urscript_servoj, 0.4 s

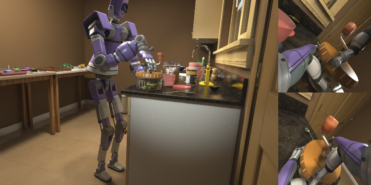R joints 40 24 -22 112 -4 -107 55, 495 -248 1008, 6 -5 -100, 76 -64 8, 96, tips 27 -32 108, 21 130 107, -1 116 115, -14 131 105. L joints 35 -5 -47 69 -2 -7 98, 496 -233 952, 15 -97 -19, -99 -15 0, 96, tips 15 36 106, 20 -126 110, 4 -125 112, -13 -122 112. Torso joints 517. Base. Camera 1007 -1224 1099, -50 85 -19, 86 51 4
servoj([0.6981, 0.4196, -0.3788, 1.9629, -0.0670, -1.8702, 0.9654]) # right
rq_move(0) # right
set_thumb([0.027, -0.032, 0.108]) # right
set_index([0.021, 0.130, 0.107]) # right
set_middle([-0.001, 0.116, 0.115]) # right
set_ring([-0.014, 0.131, 0.105]) # right
servoj([0.6096, -0.0924, -0.8219, 1.2027, -0.0299, -0.1224, 1.7041]) # left
rq_move(0) # left
set_thumb([0.015, 0.036, 0.106]) # left
set_index([0.020, -0.126, 0.110]) # left
set_middle([0.004, -0.125, 0.112]) # left
set_ring([-0.013, -0.122, 0.112]) # left
set_torso([0.517])
set_base([0.000, 0.000, 0.0000])

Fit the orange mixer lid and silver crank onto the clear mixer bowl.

servoj([0.6410, 0.4639, -0.3501, 1.9795, 0.0219, -1.7545, 0.8898]) # right
set_thumb([0.015, -0.036, 0.105]) # right
set_middle([0.002, 0.126, 0.111]) # right
set_ring([-0.013, 0.131, 0.104]) # right
servoj([0.6116, -0.0988, -0.8223, 1.1912, -0.0290, -0.1190, 1.7045]) # left
set_thumb([0.015, 0.033, 0.108]) # left
set_index([0.020, -0.121, 0.113]) # left
set_middle([0.004, -0.124, 0.113]) # left
set_ring([-0.013, -0.121, 0.112]) # left
set_base([0.000, 0.000, 0.0001])
